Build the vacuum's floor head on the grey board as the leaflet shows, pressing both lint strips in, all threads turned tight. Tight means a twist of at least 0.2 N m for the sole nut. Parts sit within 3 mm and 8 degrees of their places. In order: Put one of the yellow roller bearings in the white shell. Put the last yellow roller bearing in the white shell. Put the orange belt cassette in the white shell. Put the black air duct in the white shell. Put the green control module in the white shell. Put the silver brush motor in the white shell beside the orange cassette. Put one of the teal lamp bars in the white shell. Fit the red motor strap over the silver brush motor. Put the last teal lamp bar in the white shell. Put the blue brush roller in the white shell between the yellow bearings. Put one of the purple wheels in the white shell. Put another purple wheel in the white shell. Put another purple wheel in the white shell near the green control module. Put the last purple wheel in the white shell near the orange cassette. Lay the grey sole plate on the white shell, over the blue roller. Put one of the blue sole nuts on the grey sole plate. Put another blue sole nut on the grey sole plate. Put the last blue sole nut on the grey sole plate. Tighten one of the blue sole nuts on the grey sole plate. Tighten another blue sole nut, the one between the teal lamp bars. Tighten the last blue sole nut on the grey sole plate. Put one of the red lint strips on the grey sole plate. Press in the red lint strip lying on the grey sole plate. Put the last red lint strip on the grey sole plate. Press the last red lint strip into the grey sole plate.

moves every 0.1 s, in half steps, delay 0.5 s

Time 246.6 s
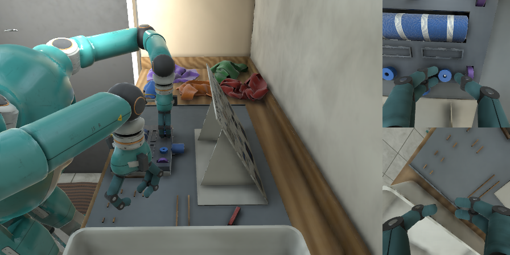C529 R470616379500600500566500575029t500476630i512522630m488522631e429558316 L479634486500600500499500600030t500524646i512476647m488477646e455570557

L500500500500524500500t500498499i500501499m500501500
L502500500500562500500t500494498i500505498m500503499
L502500500500598500500t500488496i500508497m500506498e503498497
L502500500500612498500t500486494i500511496m500509496
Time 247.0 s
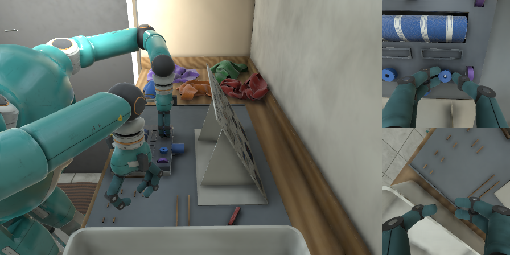C529 R470616379500600500566500575029t500476630i512522630m488522631e429558316 L479634486500600500502500600020t500519646i512481647m488481647e455570557

L500500498500616498500m500509496
L500500498500616500500i500511496m500510496
L500500498498618500500e500496498
R500500500 L498500500498618500500
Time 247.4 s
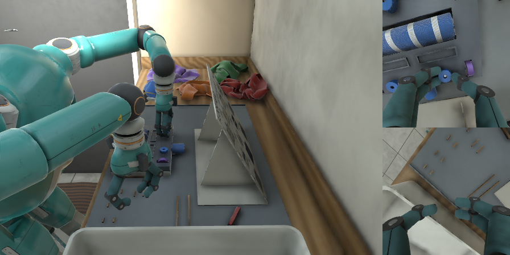C529 R470616379500600500566500575029t500476630i512522630m488522631e429558316 L479634486500600500535500594017t500517646i512482647m488483647e455570557

L498498500498618498500
L498500500500618498500
L498500500500616498500
L498500500500616500500e500496502
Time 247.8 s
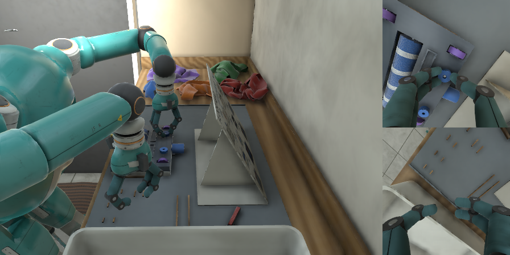C529 R470616379500600500566500575029t500476630i512522630m488522631e429558316 L479634485500600500594500533015t500515645i512484646m488484646e456571556

L498500502500618500500
L498498502498618498500
L498500502498618498500
L498500502500616500500e500498502
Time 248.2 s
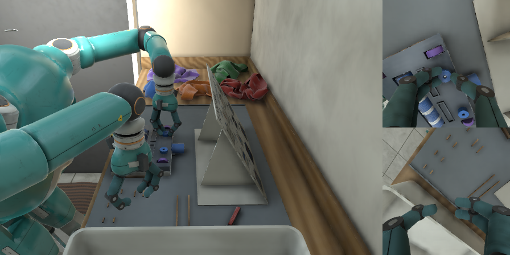C529 R471616379500600500566500575029t500476630i512522630m488522631e429558316 L479634485500600500585500448015t500516645i512484646m488484646e456571556

L498500502500616500500
L500500502500618498500
L499498504498618498500
L499500504498618500500e497496503
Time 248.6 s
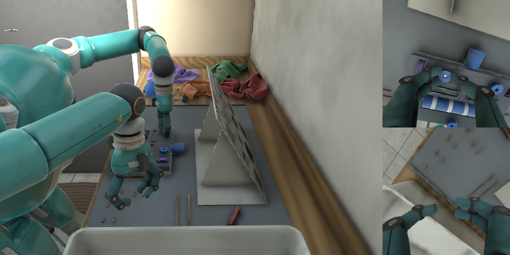C529 R471616379500600500566500575029t500476630i512522630m488522631e429558316 L479634485500600500513500401015t500516645i512484646m488484646e456571556

L499500504500616500500
L500498502500616498500
L502500502498618498500
L502500502498618500500e497496503
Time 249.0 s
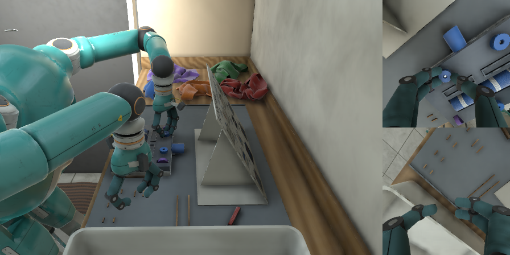C529 R470616379500600500566500575029t500476630i512522630m488522631e429558316 L478634485500600500431500427015t500516645i512484646m488484646e456572556

L502498502500618500500
L502500502500618498500
L502500502498608498500
L502498502500568500500
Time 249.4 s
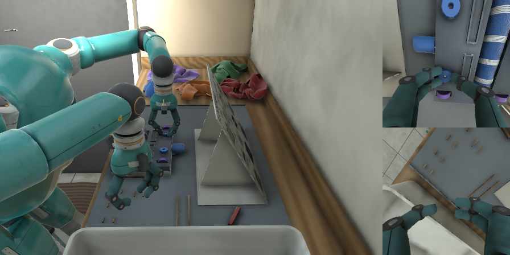C529 R471616379500600500566500575029t500476630i512522630m488522631e429558316 L478634485500600500400500506015t500516645i512484646m488484646e456572557

L500498500500524500500
hold
hold
hold
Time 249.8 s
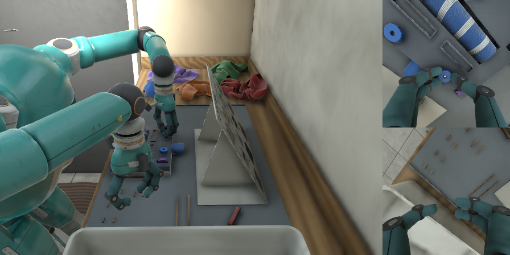C529 R471616379500600500566500575029t500476630i512522630m488522631e429558316 L478635486500600500442500581015t500516645i512484646m488484646e456572557

hold
hold
hold
L500496500t500494498i500505499m500505499
L500496500500498500500t500501500i500501500m500501500
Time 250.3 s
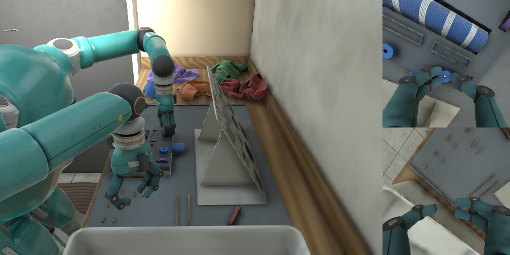C529 R471616379500600500566500575029t500476630i512522630m488522631e429558316 L479634486500600500459500591015t500516645i512484646m488484646e455572557

L500494500500492500500t500502500i500499500m500499500
L500494500500480500500t500502500i500498500m500497500
L498496500500442500500t500503499i500496499m500496499e500490498
L498498500502402502500t500505500i500494500m500495500
L498498500502386502500t500505500i500496500
L498500498500384500500
L498502498500382500500i500499500m500498500
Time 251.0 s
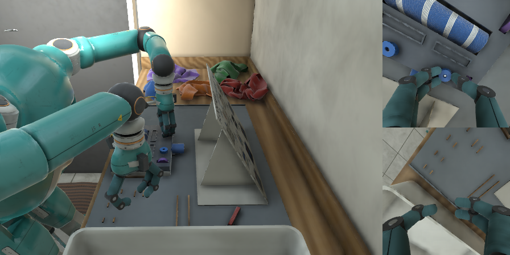C529 R470616379500600500566500575029t500476630i512522630m488522631e429558316 L479634486500600500454500589018t500518645i512482647m488483646e455572557

L500500498500382502500e500494498
L500500498502382502500t500501500
L500500498502382500500
L500500498500382500500
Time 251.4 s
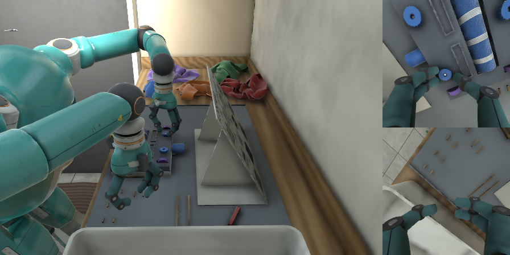C529 R470616379500600500566500575029t500476630i512522630m488522631e429558316 L478633485500600500407500537028t500523645i512478646m488478646e456571557

L502500498500382500500e500496500
L502500500502384502500
L502500498502384502500
L502500498500382500500
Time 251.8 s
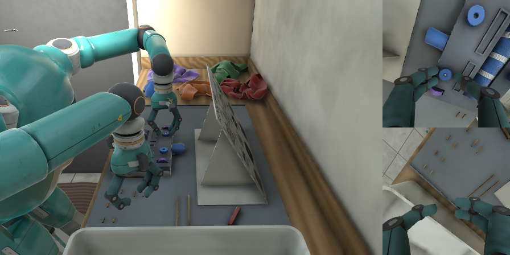C529 R470616379500600500566500575029t500476630i512522630m488522631e429558316 L478633485500600500413500451030t500524645i512477647m488477646e456570557

L502500500500380500500e500496500
L502500502500382502500
L502500502502382502500
L502498500502382500500
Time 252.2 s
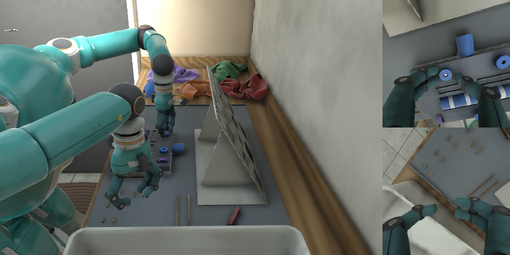C529 R470616379500600500566500575029t500476630i512522630m488522631e429558316 L479633485500600500483500402030t500524645i512477647m488477646e456570556

L500500500502382500500e500492498
L500500502500382500500
L502500502500384500500
L500502502502382502500
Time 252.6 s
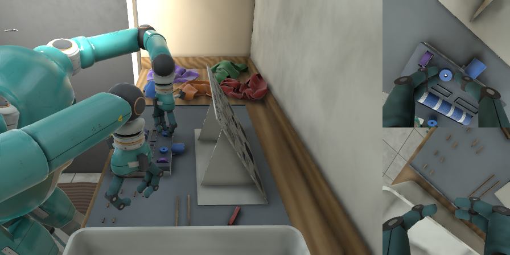C529 R470616379500600500566500575029t500476630i512522630m488522631e429559316 L479633485500600500566500425030t500524645i512477647m488477646e456570556

L500500502502382502500e500494500
L500500502500382502500
L500500502500382500500
L498502502502382500500
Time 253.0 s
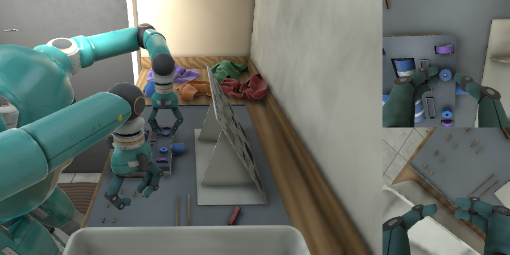C529 R470616379500600500566500575029t500476630i512522630m488522631e429558316 L479633485500600500600500504030t500524645i512477647m488477646e456569556

L498502500502390502500
L498506500500432502500
L500508500500476500500e500496500
hold
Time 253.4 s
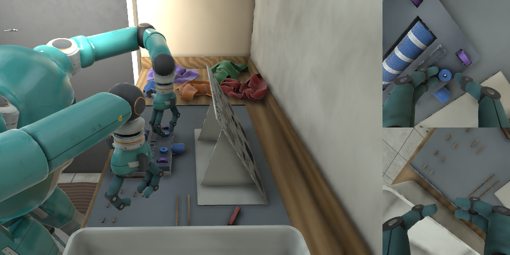C529 R470616379500600500566500575029t500476630i512522630m488522631e429558316 L479633486500600500560500580030t500524645i512477647m488477646e456569557

hold
hold
hold
L500502500
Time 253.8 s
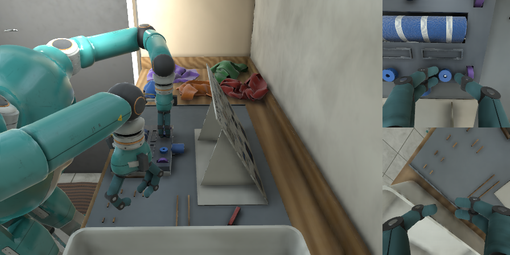C529 R470616379500600500566500575029t500476630i512522630m488522631e429558316 L479634486499600500500500600030t500524645i512477647m488477646e456570557

hold
L500504500
Lt500500501
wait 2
Lt500496500i500504500m500504500
L500504500500502500500t500495500
L500504500498506500500i500505500
L498504500498514500500t500495500i500505500m500504500
L500504500500530500500t500495500i500500501m500504500
L500504500500548500500i500499500m500504500
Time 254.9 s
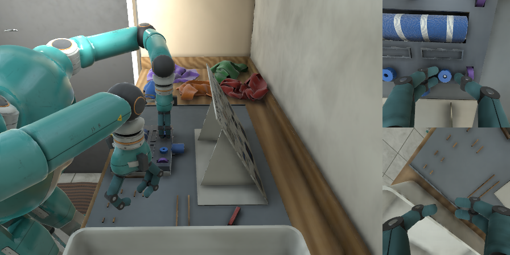C529 R470616379500600500566500575029t500476630i512522630m488522631e429559316 L479634486500600500500500600030t500524645i512477646m488477646e456569557

L500504500498572500500t500499500i500502500m500499500
L500504500498594500500t500489495i500512496m500508497
L500504498500604500500t500478489i500521492m500517493e503500497
L500504498500606500500t500471483i500524489m500525489
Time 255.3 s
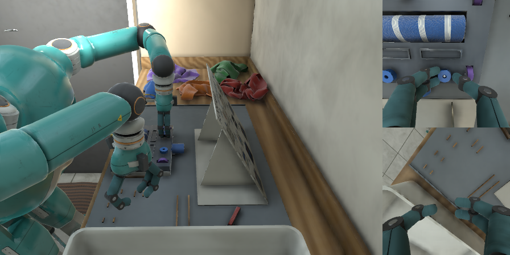C529 R470616379500600500566500575029t500476630i512522630m488522631e429559316 L479634486500600500505500600022t500520645i512481647m488481646e456569557

L500502498500606500500t500472484
L498502498500606500500
L498502498498606500500e500498498
L498502500498604500500
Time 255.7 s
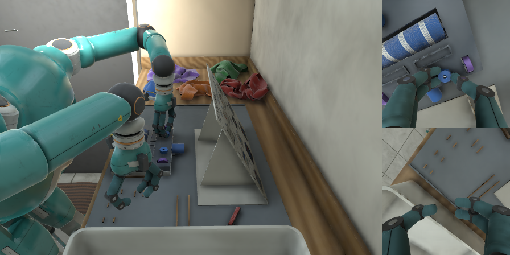C529 R470616379500600500566500575029t500476630i512522630m488522631e429559316 L479634486500600500553500585017t500516645i512483646m488482646e456570557

L498502500500604498500
L498502500500604498500
L496502499500606500500
L496502501500606500500e500498500
